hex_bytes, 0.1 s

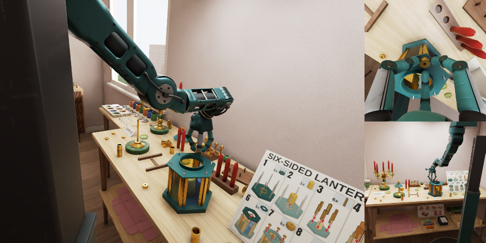R 102 362 712, 2 100 0, 81 -2 -59, 30, tips 0 -23 152, 20 12 152, -20 12 152. Base. Camera 544, 3 33 95, 100 -9 0

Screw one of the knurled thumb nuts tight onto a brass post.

7FC8017FC7C5815553C94800800800800800800800800800800800800
